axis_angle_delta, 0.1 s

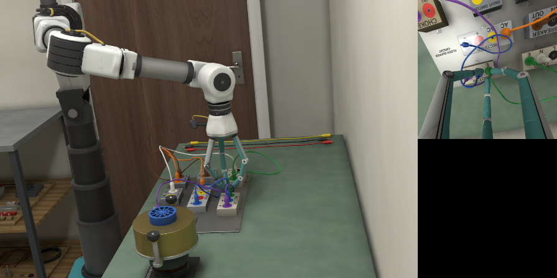R 507 -536 62, -1 0 -100, 80 60 -1, 19, tips 0 -16 199, 13 8 200, -13 8 199. Base. Camera 516 -1955 664, -3 95 -31, 99 0 -11

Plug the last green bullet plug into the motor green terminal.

position: 0.1 0.1 5.6; rotation: -0.73 -0.47 -0.50 0.1; gripper: 2.3; thumb: 0.0 -0.1 0.0; index: 0.2 0.1 0.0; middle: -0.3 0.2 0.0
base: 0.0 0.0 0.0
